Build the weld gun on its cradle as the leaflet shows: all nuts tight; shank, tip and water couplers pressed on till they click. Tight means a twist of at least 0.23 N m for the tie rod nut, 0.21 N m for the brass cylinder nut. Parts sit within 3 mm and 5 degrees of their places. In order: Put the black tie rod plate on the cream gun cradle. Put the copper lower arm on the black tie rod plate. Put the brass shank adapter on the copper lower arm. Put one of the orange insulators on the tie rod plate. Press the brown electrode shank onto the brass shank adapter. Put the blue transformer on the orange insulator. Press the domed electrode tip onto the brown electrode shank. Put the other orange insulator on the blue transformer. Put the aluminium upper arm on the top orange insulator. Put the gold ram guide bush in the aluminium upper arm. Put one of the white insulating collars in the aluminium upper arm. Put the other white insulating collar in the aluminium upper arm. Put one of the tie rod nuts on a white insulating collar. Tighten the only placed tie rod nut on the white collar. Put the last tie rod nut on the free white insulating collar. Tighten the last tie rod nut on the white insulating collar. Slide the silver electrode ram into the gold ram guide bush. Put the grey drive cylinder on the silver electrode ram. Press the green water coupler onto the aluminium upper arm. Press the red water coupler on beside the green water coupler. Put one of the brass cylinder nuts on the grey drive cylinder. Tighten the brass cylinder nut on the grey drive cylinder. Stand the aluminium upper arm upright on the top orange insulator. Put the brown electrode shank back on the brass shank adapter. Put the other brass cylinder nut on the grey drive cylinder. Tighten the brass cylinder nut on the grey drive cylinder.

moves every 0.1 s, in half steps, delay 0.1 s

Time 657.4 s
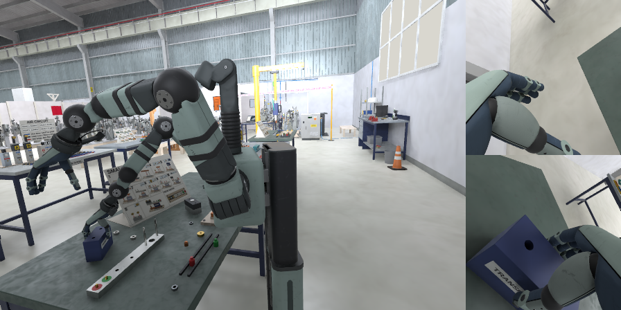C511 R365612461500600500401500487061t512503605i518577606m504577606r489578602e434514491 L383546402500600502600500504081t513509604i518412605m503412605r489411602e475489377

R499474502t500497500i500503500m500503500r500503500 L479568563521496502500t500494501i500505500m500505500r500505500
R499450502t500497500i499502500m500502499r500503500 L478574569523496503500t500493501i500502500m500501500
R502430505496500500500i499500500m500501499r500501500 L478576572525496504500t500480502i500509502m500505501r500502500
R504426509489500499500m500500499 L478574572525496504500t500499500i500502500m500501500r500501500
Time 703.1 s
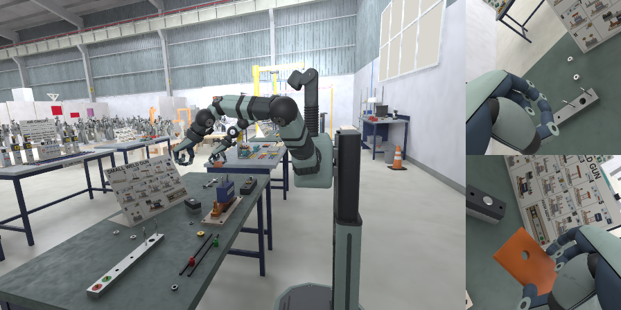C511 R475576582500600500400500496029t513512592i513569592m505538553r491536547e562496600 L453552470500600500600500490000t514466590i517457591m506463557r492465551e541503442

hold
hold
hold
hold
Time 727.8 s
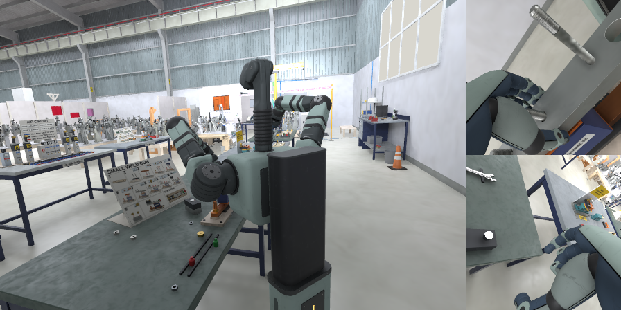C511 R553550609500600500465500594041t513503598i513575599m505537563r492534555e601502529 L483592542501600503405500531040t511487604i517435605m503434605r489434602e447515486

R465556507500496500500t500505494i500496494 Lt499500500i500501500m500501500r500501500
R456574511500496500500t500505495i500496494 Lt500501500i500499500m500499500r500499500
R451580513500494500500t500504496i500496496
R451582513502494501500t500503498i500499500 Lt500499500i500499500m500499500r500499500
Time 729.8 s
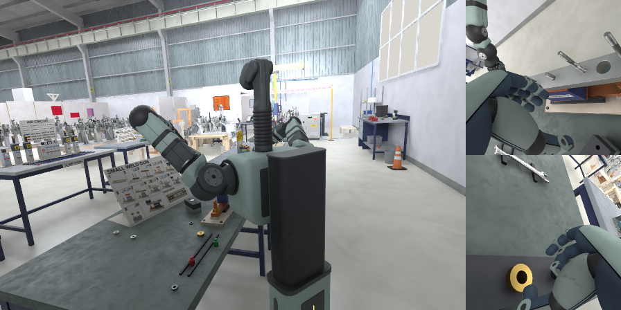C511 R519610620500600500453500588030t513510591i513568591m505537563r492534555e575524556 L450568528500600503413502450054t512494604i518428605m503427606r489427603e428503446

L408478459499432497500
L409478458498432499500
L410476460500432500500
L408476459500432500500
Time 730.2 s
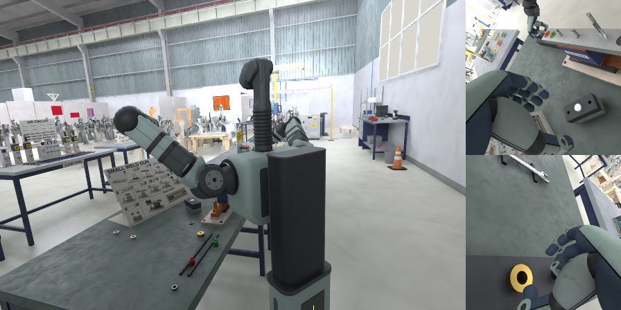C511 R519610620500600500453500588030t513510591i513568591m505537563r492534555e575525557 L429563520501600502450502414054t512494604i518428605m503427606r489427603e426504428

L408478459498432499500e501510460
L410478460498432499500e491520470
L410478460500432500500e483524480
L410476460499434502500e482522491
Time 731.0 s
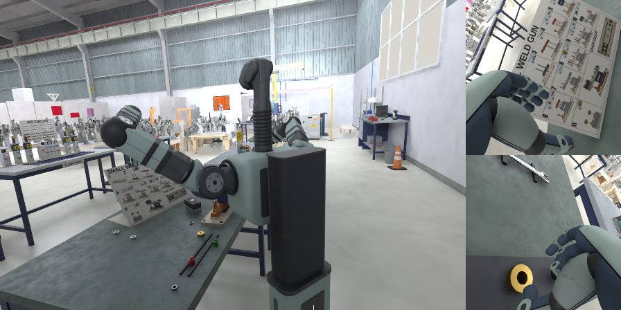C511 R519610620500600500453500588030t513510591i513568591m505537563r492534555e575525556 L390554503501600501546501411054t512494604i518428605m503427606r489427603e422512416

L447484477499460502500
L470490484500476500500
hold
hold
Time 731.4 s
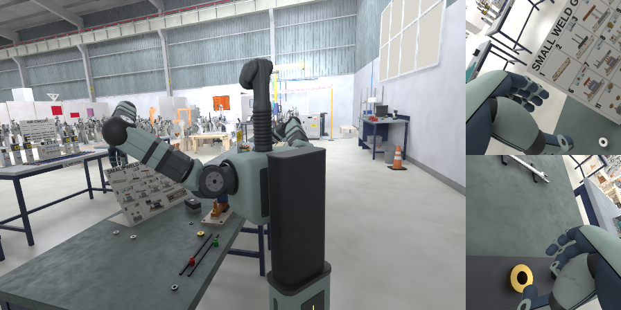C511 R519610620500600500453500588030t513510591i513568591m505537563r492534555e575525557 L379552498501600501569500428054t512494604i518428605m503427606r489427603e422511419

L503498499499500502500
hold
hold
hold
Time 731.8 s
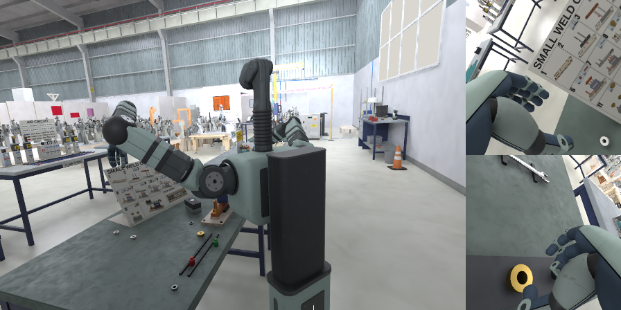C511 R519610620500600500453500588030t513510591i513568591m505537563r492534555e575525557 L378552498500600501570501428054t512494604i518428605m503427606r489427603e422510419

L504500500
L506500501
hold
R501500498
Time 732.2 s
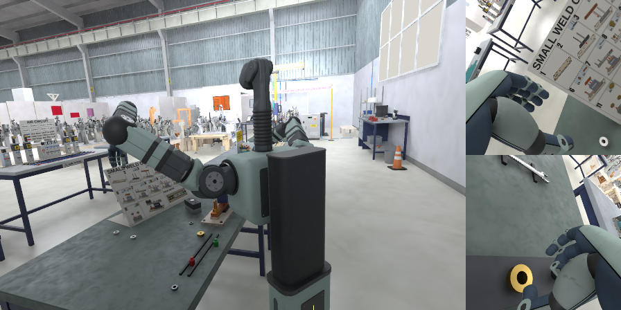C511 R519610620500600500453500588030t513510591i513568591m505537563r492534555e575525557 L379552499500600501570501428054t512494604i518428605m503427606r489427603e422510419

L501498498
R501498498
R503506495
R507524490
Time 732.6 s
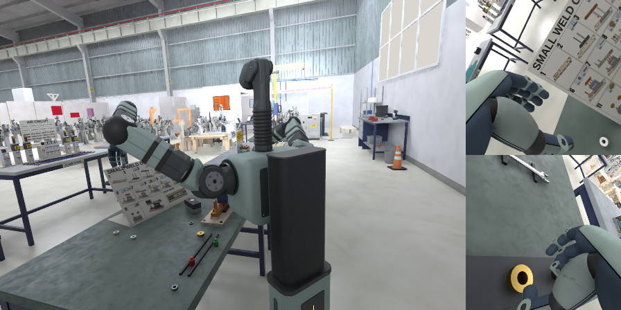C511 R518610620500600500453500588030t513510591i513568591m505537563r492534555e575525557 L379552499500600501570501428054t512494604i518428605m503427606r489427603e422510419

R509532491
R507526495
R504520497
R501520498
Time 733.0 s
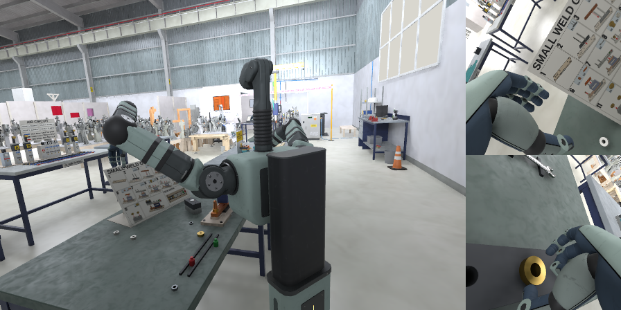C511 R520616619500600500453500588030t513510591i513568591m505537563r492534555e575527558 L379552499500600501570501428054t512494604i518428605m503427606r489427603e422510419

R501516498t500503500i500497500
R501508498t501505500i501495500
hold
Rt501504500i501495500
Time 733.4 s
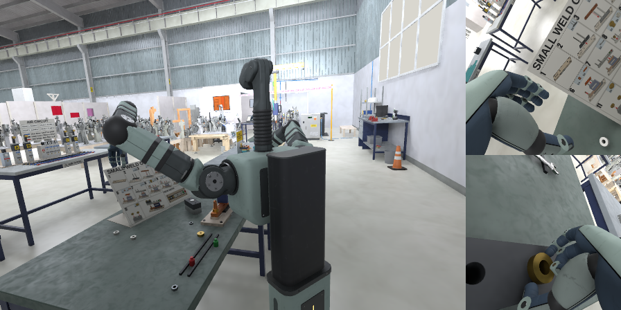C511 R520619619500600500453500588025t513514591i513565591m505537563r492534555e574529558 L379552499500600501570501428054t512494604i518428605m503427606r489427603e422510419

Ri500495500
Rt500502500i500495500
Ri500501500
Rt500502500i500501500
Rt500504500
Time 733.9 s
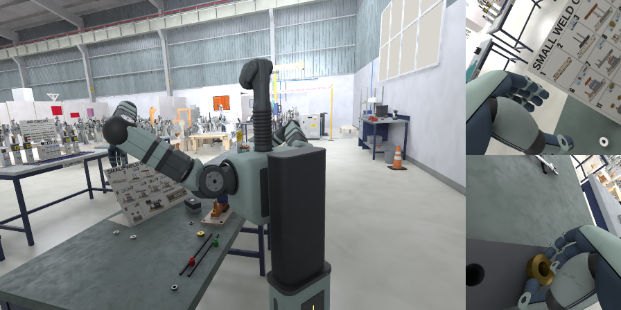C511 R519619619500600500453500588019t514517591i514562592m505537563r492534555e574529558 L379552499500600501570501428054t512494604i518428605m503427606r489427603e422510419

hold
Rt500500499i500499500
Rt500502499i501495499m500500499r500500499
Rt500503499i501494498m500500497r500500497
R501494498
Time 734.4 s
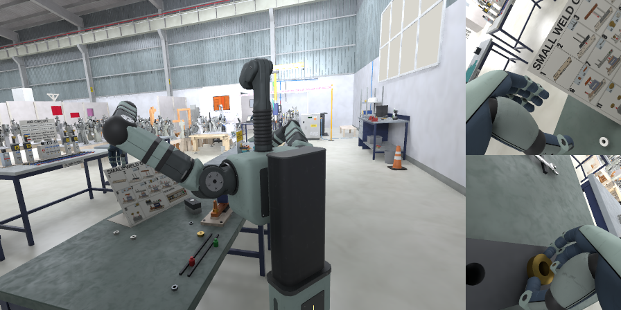C511 R519619619500600500453500588017t514519590i514561592m505537562r492534555e574529558 L379552499500600501570501428054t512494604i518428605m503427606r489427603e422510419

R502484496t500504499m500500497r500500498
R502470496m500500497r500500498
R502460496r500500498
R499450493t500505499m500500497r500500498
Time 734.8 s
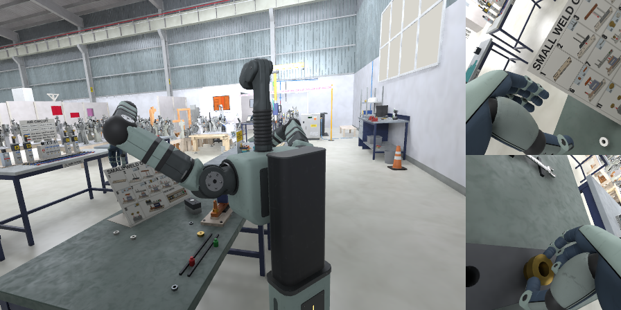C511 R519615619500600500453500588017t514519591i514561591m505537558r492534552e575527558 L379552499500600501570501428054t512494604i518428605m503427606r489427603e422510419

R495440484500494500500t501506498i501494498r500500498
R488432467500486500500t501507498i501493498m500500498r500500498
R479430444500476500500t501508497i501492497m500500498r500501498
R472430427500470500500t501509497i501491497m500500498r500501498e523464473
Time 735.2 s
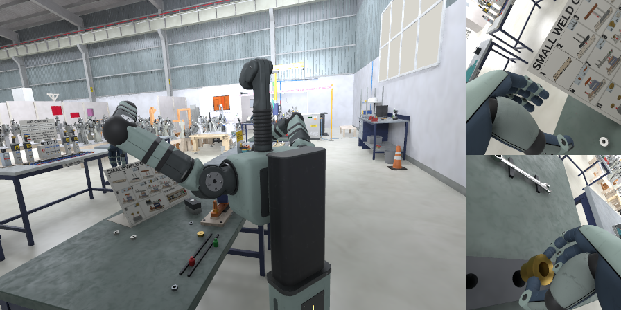C511 R517602614500600500447500585017t514519591i514561591m505537555r492534549e577520554 L379552499500600501570500428054t512494604i518428605m503427606r489427603e422510419

R471430422500466500500t500510497i501490497m500501498
R469432421498464499500r500501499
R469432421498464499500r500501499
R466436417500464500500
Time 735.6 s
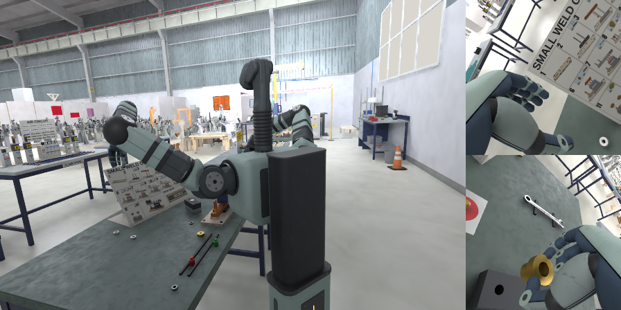C511 R510587597500600500427500568017t514519591i514561592m505538553r492536547e583511547 L379552499500600501570501428054t512494604i518428605m503427606r489427603e422510419

R465442415500464500500
R464450412500462500500
R463458406500458500500
R462466404498458499500
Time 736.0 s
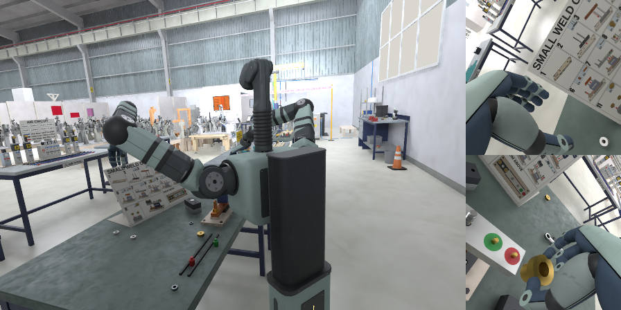C511 R501575578500600501411500545018t514519591i514561592m505538553r492536547e585504540 L379552499500600501570501428054t512494604i518428605m503427606r489427603e422510419

R462468404498458499500
R460466403500458500500e486488493
R461466406500458500500e483488494
R462468404499458502500
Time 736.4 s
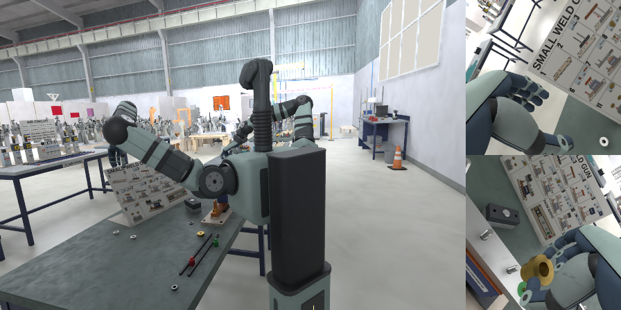C511 R492567557500600501401500514018t514519591i514561592m505538553r492536547e583501537 L379552499500600501570501428054t512494604i518428605m503427606r489427603e422510419

R462468404499458502500
R462468404500458500500
R461470406498458499500
R464480412498460499500
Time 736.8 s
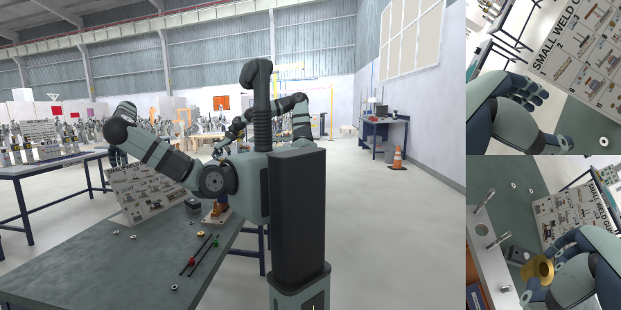C511 R483561536500600501402500482018t514519591i514561592m505538553r492536547e577497534 L379552499500600501570501428054t512494604i518428605m503427606r489427603e422510419

R471498424499466502500
R478520442499474502500
R487544460499482502500
R492566471500488500500
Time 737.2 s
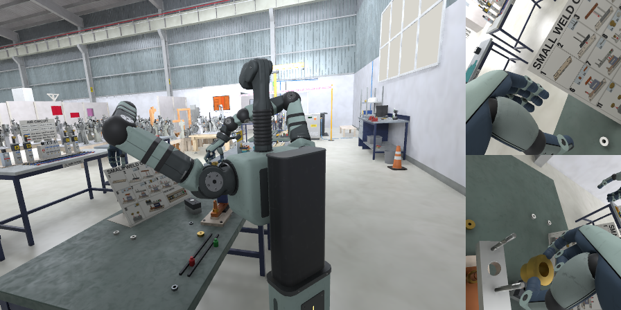C511 R476562521500600500409500459018t514519591i514561592m505538553r492536547e568496533 L379552498500600501570501428054t512494604i518428605m503427606r489427603e422510419

R497584480500492500500
R497580487499494502500
R499562493
R502538496
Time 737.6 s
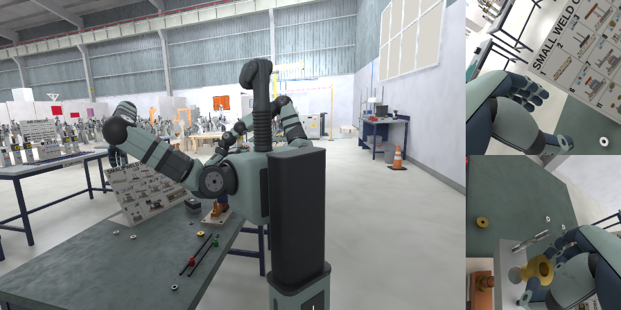C511 R474580517500600500411500454018t514519591i514561592m505538553r492536547e560499537 L379552499500600501570500428054t512494604i518428605m503427606r489427603e422510419

R504514497500500500500
hold
hold
hold
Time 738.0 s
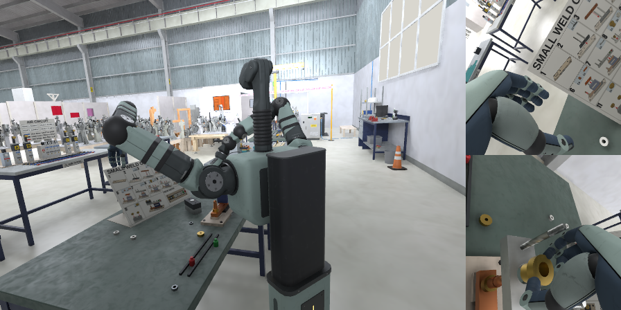C511 R474583517500600500411500454018t514519591i514561592m505538553r492536547e558501538 L379552498500600501570501428054t512494604i518428605m503427606r489427603e422510419

hold
hold
R504498500
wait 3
R501506498504500502500
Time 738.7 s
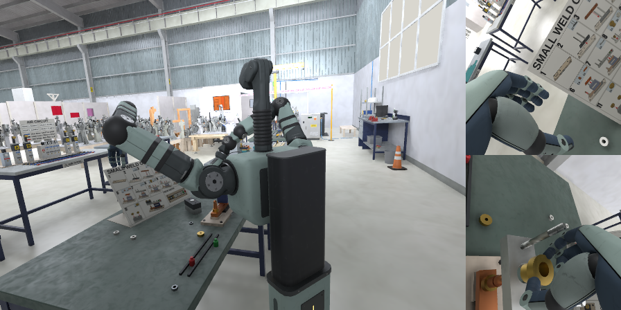C511 R474583517500600500411500454018t514519591i514561592m505538553r492536547e558501538 L379552499500600501570501428054t512494604i518428605m503427606r489427603e422510419

R499512497508500502500e488504501
R501514498
R503510499
R503508499502500501500
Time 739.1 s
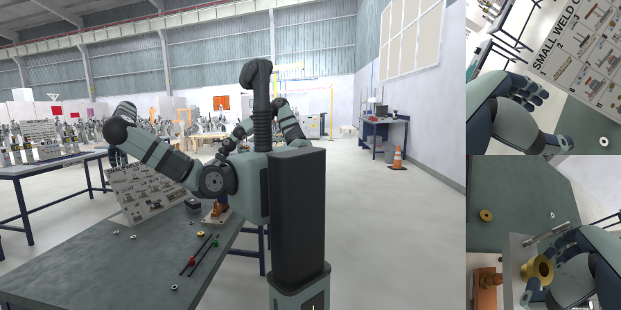C511 R474585517499600503411501454018t514519591i514561592m505538553r492536547e556502539 L379552499500600501570501428054t512494604i518428605m503427606r489427603e422510419

R503508499 L504498500
hold
hold
hold
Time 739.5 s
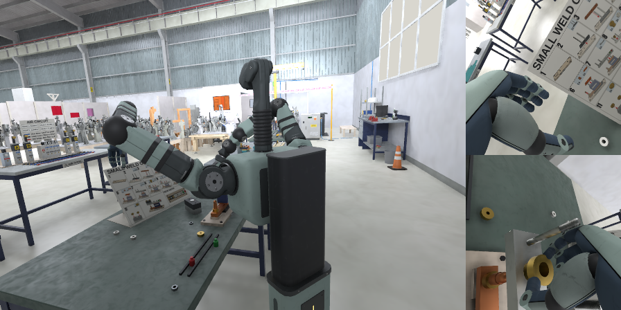C511 R474587517499600504411501454017t514519591i514561592m505538553r492536547e555502539 L379552499500600501570501428054t512494604i518428605m503427606r489427603e422510419

R503504499
R503512499501500503500
R503514499
R504510500
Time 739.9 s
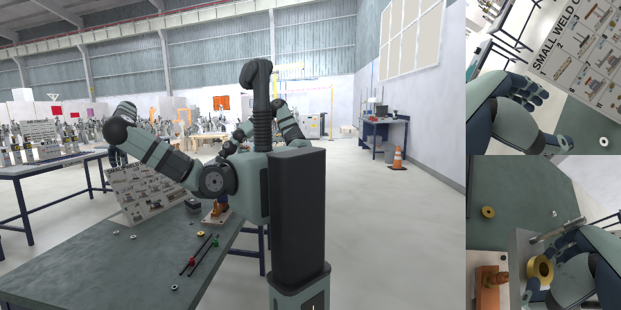C511 R474589517498600505411500454018t514519591i514561592m505538553r492536547e555503539 L379552499500600501570501428054t512494604i518428605m503427606r489427603e422510419

R504506500
hold
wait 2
Li500499500m500501499
Lt500504501i499495501m500512496r500506499
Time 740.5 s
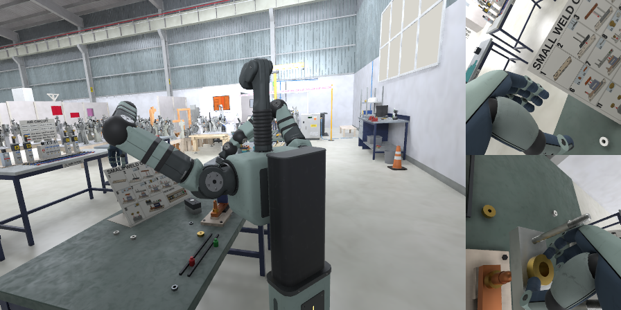C511 R474590517498600505411500454017t514519591i514561592m505538553r492536547e554503540 L379552499500600501570501428054t512494604i518428605m503427606r489427603e422510419

Lt500510500i497489500m501528482r501524490
Lt500514499i496486498m501532468r502537471
Lt500512498i496489497m501522467r502530458
Li498494498r502513466
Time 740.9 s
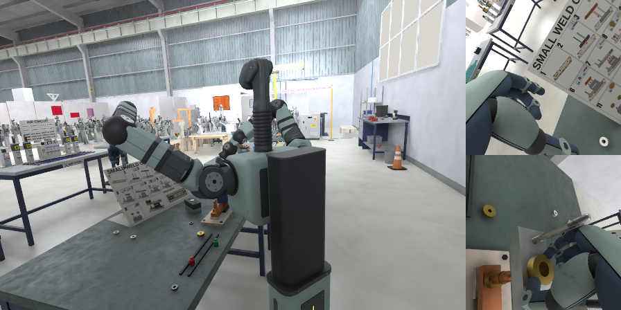C511 R474590517498600505411500454017t514519591i514561592m505538553r492536547e554503540 L379552499500600501570501428056t512505604i514415605m504459580r490460582e422510419

Lm501502491r501502482
Lm500501495
Lm500500496
hold
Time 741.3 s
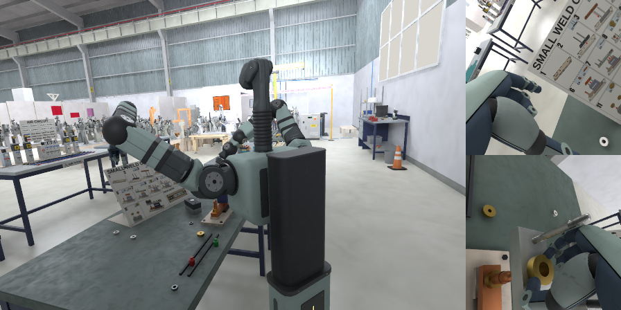C511 R474590517498600505411500454017t514519591i514561592m505538553r492536547e554503540 L379552499500600501570501428060t512510603i513411603m505464564r492466556e422510419

hold
Rt501506498i501493497 L496532498t501493501i500508501
Rt500501500i500498500 L488568496500502500500t501490498i500512496
Rt500499500i500501500 L481588497t500487493i500513492
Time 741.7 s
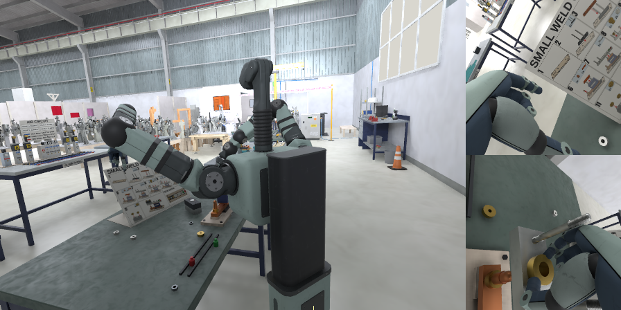C511 R474590517498600505411500454018t514519591i514561592m505538553r492536547e554503540 L378557498500600501570500428054t513506604i513416604m505464563r492466556e421511419

R501496498 L479592496t500488489i500511488
R503474499t500498500i500501500 L481596497500502500500t500489489i500509491
R504450500i500501500 L484596496t501490493i501509495
R508428502500502500500t499496500i499504500m500500501r500499501 L483596494t500496497i500503499
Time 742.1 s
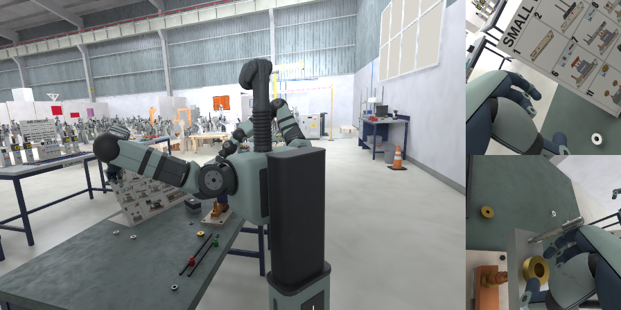C511 R474586517498600505411500454020t514518591i514562592m505538553r492536547e555502539 L373578498501600500568500427030t513490592i513432592m505464563r492466556e415521417

R512414508500504500500t499495500m500499505r500499504 L480596494502502501500t500497499i500503500
R522416523500512500500m500498506r500498505 L480596494i500502500
R536428539500522500500t500498500m500499506r500498505 L481594497t500491498i501509497m500500498r500500498e482544509
R551446558499530502500m500500504r500499504 L481594497500502500500t500498500i500501500m500499500r500500499
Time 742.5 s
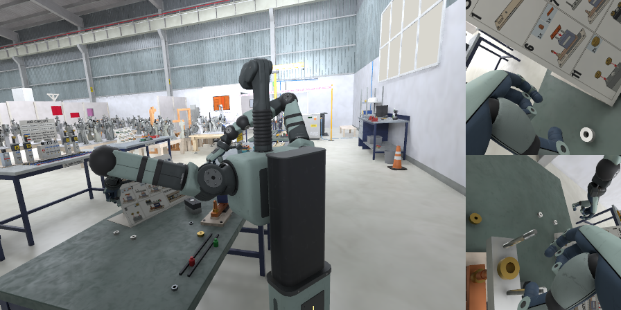C511 R477569521498600505408500460025t513513591i513566592m505536558r492534551e565497534 L368600496501600501568500427023t513486591i513437591m505464563r492466556e411530416

R563464571497536501500m500501503r500500503 L482592495t501495499i501505499m500500499
R567476575497540501500i500500499e574512500 L486578497501502503500t500502501i499496502m500500501r500500501
R568482578499542502500m500500501r500500501e572526513 L488560496
R570486579500542500500r500500501e569540524 L495532497
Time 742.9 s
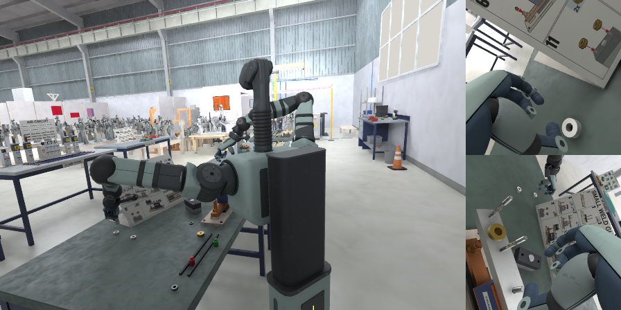C511 R490562536498600503401499487026t513513591i513566591m505537562r492534555e583497532 L364619496500600500567500426019t514482590i514439591m505463562r492466555e408538420

R570486579500542500500e562548528 Lt500502500i500499500
R570486579500542500500e553548523
R569486581500542500500e545542517
R569486581500542500500e539536511
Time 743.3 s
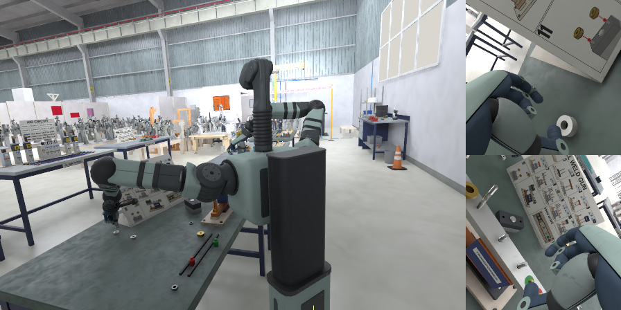C511 R505559554498600502402498519026t513513591i513566591m505537562r492534555e597507537 L364621496500600501567501426022t513484590i514437592m505463563r492466556e408540421

R570486579500542500500e531534509
R568486578500542500500e525526504
R568486578500544500500e519514498
R569484581500544500500
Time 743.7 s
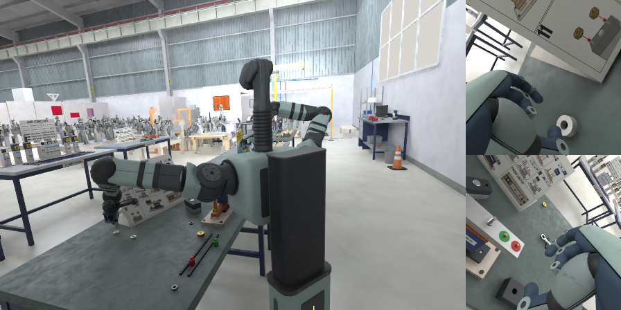C511 R520557571499600501413498549026t513513591i513566591m505537562r492534555e606515539 L364621496500600501567501426022t513485590i514437592m505463563r492466556e407540421

R570486579500542500500
R568486578500542500500
R568486578500542500500
R568486578498542499500
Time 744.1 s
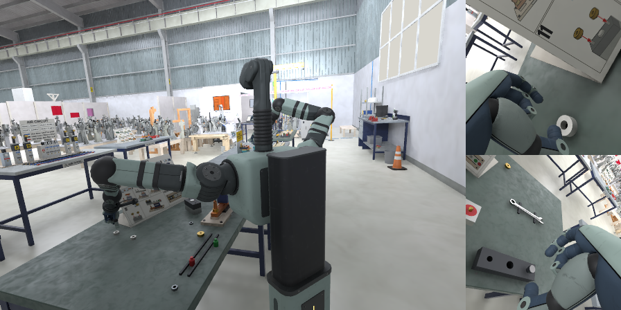C511 R535554588499600501433499574026t513513591i513566591m505537562r492534555e609516538 L364621496500600501567501426022t513485590i514437592m505463563r492466556e407539421

R568486578499542497500
R564486576501540498500
R557488568500536500500
R536492539500524500500
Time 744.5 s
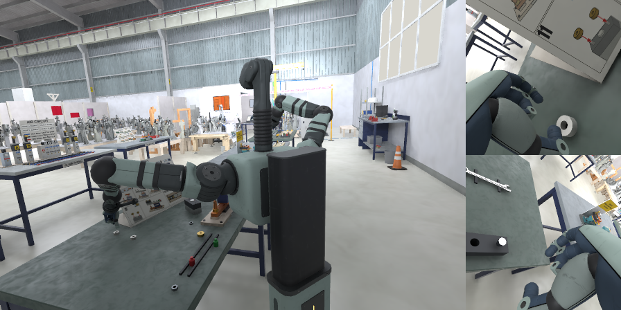C511 R550551605500600500459500591026t513513591i513566591m505537562r492534555e606514538 L364621496500600501567501426022t513485590i514437592m505463563r492466556e407539421

R512498511
R503498499
hold
L502502496
